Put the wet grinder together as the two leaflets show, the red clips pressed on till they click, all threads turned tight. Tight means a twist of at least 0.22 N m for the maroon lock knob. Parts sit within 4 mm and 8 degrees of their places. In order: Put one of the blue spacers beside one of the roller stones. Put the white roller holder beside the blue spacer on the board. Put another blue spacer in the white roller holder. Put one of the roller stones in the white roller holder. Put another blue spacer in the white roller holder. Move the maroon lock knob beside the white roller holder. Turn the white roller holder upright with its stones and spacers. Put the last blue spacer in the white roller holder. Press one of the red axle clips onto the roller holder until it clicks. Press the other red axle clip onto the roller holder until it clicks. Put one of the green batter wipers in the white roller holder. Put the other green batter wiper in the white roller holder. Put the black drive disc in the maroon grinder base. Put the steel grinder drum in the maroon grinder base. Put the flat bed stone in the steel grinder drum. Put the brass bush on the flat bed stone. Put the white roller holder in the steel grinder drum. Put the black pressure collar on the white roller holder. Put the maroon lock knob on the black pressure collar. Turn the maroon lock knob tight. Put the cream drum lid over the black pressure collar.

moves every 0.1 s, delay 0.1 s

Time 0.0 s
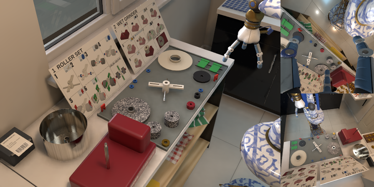C543 R611697518500600501469500405142t500418647i571541647m429541647e660639454

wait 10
R500497500
R500490500e500491500
R500482500e500482500
R500476500e500478500
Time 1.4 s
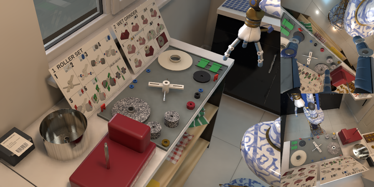C543 R611694518500600501469501405142t500418647i571541647m429541647e660638454

R500475500e500479500
R500477500e500479500
R500480500e500479500
R500485500e500479500
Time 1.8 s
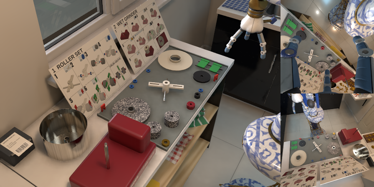C543 R611683518500600501469501405142t500418647i571541647m429541647e660626454

Re500487500
hold
hold
hold
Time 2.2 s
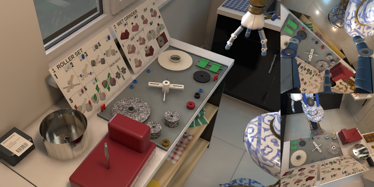C543 R611681518500600500469500405142t500418647i571541647m429541647e660623454

hold
hold
B505496495
B514488486
B523479477
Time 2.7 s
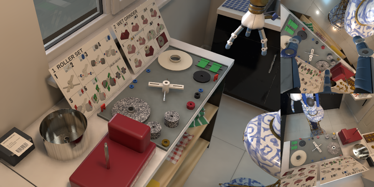C543 R611681519500600501468501405142t500418647i571541647m429541647e660623455

B531472469
B537466463
B541463459
B542462457
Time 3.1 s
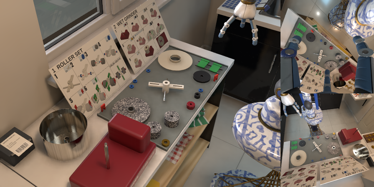C543 R608681545500600501457501409142t500418647i571541647m429541647e649623476

B540463459
R501499499 B536466463
B531472469
B523480477
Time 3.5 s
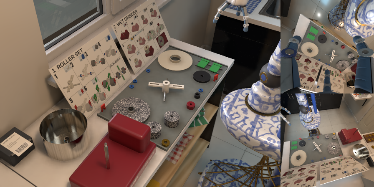C543 R608681571500600500448500415142t500418647i571541647m429541647e642623497

B514488486
hold
hold
hold
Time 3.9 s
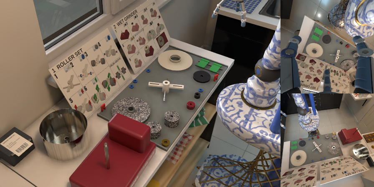C543 R609681577500600500446500416142t500418647i571541647m429541647e640623502

hold
hold
hold
R499495499500502500500t500502500i499499500m501499500
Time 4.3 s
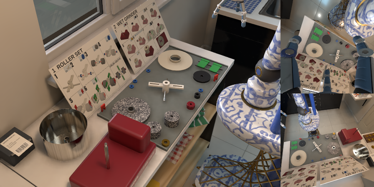C543 R609681576500600501446500416142t500418647i571541647m429541647e640623502

R497492498500506500500t500507500i494497500m506497500
R494499495500513500500t500512500i490494500m510494500
R492509492500520500500t500511500i490495500m510495500
R490514490500524500500t500509500i491495500m509495500
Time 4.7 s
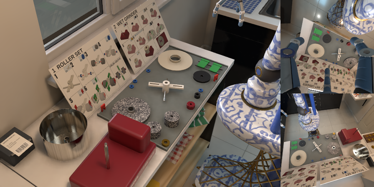C543 R607681574500600501431501427125t500430647i561535647m439535647e640623501

R489516490500526500500t500506500i491495500m509495500
R488517489500527500500t500505500i491494500m509494500
R488516489499527500500t500505500i491495500m509495500
R489515490500526501500t500506500i491495500m509495500
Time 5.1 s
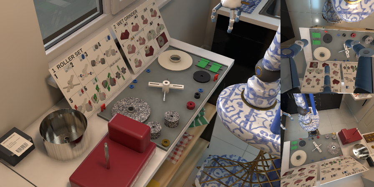C543 R602688570501600500409501459104t500437647i551529647m449529647e640623499

R489516490500526501500t500507500i491495500m509495500
R489516489500527500500t500508500i491494500m509494500
R488516490499527500500t500508499i490494496m510494496
R488516490499527500500t500508499i490494492m510494492
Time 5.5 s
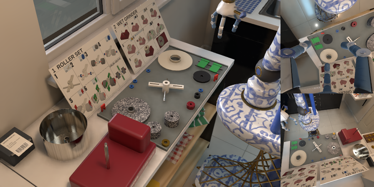C543 R598694566501600501400501493084t500445647i541524647m459524647e640624498

R489517490500527500500t500508500i490494489m510494489e495501496
R489516490500526500500t500510497i490494489m510494489e495501495
R489516489500527501500t500512492i490494493m510495493e496500497
R488516489500527501500t500512489i492496496m508496496e497500498
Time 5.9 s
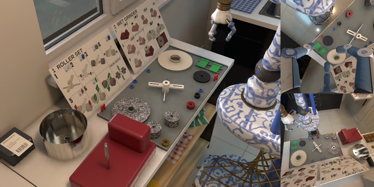C543 R593702561501600500405501532056t500457645i528516635m472516635e638624497

R489516490500527500500t500512490i497499499m503499499
R489516490500527500500t500510494i498499500m502498500
R489517490500527500500t500508497i499499500m501499500
R488519489500526501500t500503501i498498499m502498499
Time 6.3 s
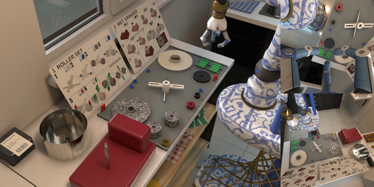C543 R587710557501600500429500570037t500472633i522513633m478513633e636624497

R488525489499526501500t500501500i490494494m510494494
R490536491500524501500t500497499i499500500m501500500
R492547493500520500500t500502498i502501501m498501501
R495553495500513500500t500502499
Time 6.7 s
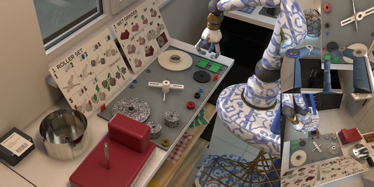C543 R583725552501600500458500591032t500472633i519511631m481511631e634623504

R498555498500507501500
R499555499i501501501
R500556499
R500553499e483515558
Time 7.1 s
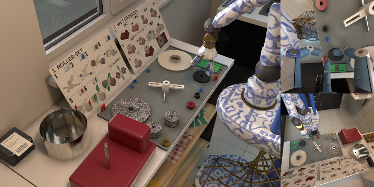C543 R582749552500600500464500593034t500475632i522512633m478512632e629625527

R500547498e480517549
R500534499e481515531
R501522499
R501512500
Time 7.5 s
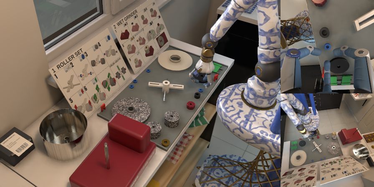C543 R582763552500600500463500593034t500475632i522513633m478512632e623631541

R500506501500500500500
hold
hold
hold
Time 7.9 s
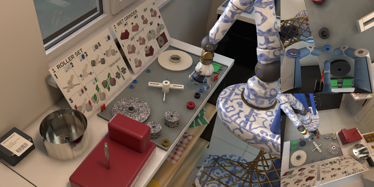C543 R582766552500600500463500593034t500475632i522513633m478512632e620632543

hold
hold
R501505500
R501512501
R501519501
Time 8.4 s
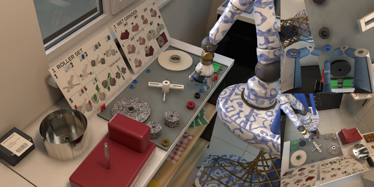C543 R582767552500600500463500593034t500475632i522513633m478512632e620633543

R501521500
R501517499
R500511500
R500506500
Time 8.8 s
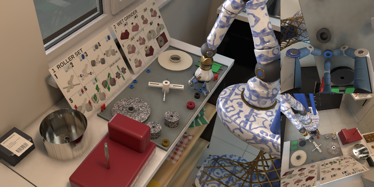C543 R582775552500600499463500593034t500475632i522513633m478512632e611637548

R500503500
R500501500
hold
hold
R500500500
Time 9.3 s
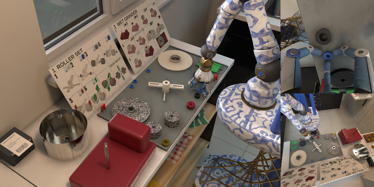C543 R582776552500600500463500593034t500475632i522513633m478512632e610638548

R500502500
R500503500
R500499500
Rm500501501
hold
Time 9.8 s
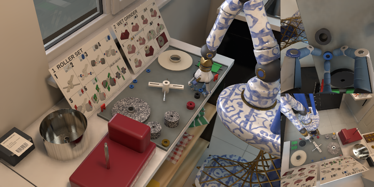C543 R582776552499600500463500593034t500475632i522513632m478512632e610638548

hold
R500500500
hold
Rt500503500i497498500m503498500
Rt500505500i496497500m504497500
Ri496497500m504497500
Rt500504500i496497500m504498500
Rt500503500i495498500m504498500
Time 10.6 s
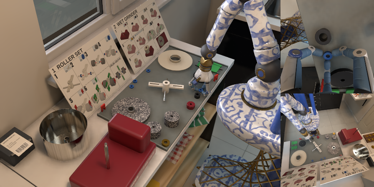C543 R582776552500600500463500593026t500479632i518510633m482510632e610638548

Rt500503500i495498500m504498500
Rt500503500i495498500m504498500
Rt500500499i498499498m502499498
R500501500500500499500t500502498i496497497m505498497
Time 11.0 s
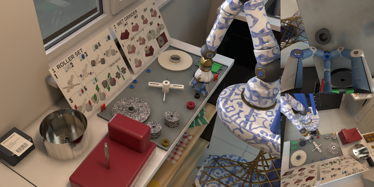C543 R582776552500600500463500593020t500482633i515508633m484509633e610638548

Ri496497496
Ri496498497
Rm504498498
Ri496499498
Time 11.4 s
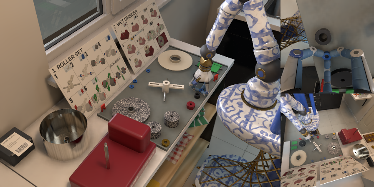C543 R582777552500600500463500593019t500482632i515508632m485509632e610638548

R500501500
hold
hold
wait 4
R500495500
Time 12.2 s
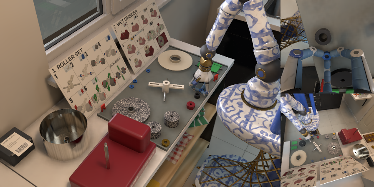C543 R582777552500600500463500593019t500482632i515508632m485509632e610638548

R500490500
R501486500
R499481498500499500500
R494472493500497501500
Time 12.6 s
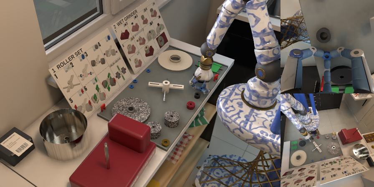C543 R582772552500600500463500593019t500482632i515508632m485509632e615635545

R489464486500494501500
R482463477500489500500
R476466469500486500500
R471477462499483500500
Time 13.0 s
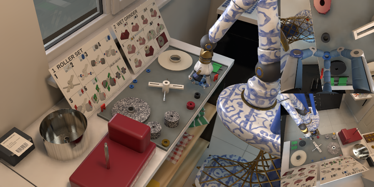C543 R578759546500600501455499589019t500482632i514508632m485509632e622629536

R468488457499481500500
R466493456499480500500
R465494455499480500500e478508505
R466495455499480500500e475510506
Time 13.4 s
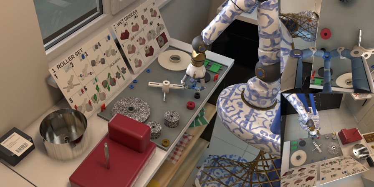C543 R563752527500600501430499571019t500482632i514508632m485509632e615629532

R467496456499480500500e471511504
R467500456499481501500i497498499m504497498e466514502
R467505457499481501500e463517501
R470511461500482501500e462520498
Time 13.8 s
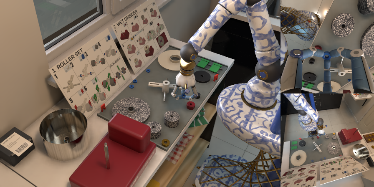C543 R550751510500600500414500551019t500482632i515508632m485508632e605633533

R475515467500485501500e465520496
R485516479499491501500e475516497
R494514492e486510499
R499510499500499501500
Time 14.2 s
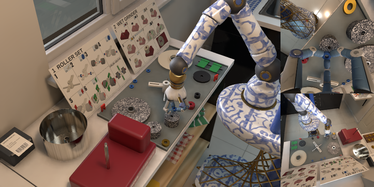C543 R540756496500600500405500532019t500481632i515508633m485508632e591641532

R500506500
R501502500500500500500
hold
hold
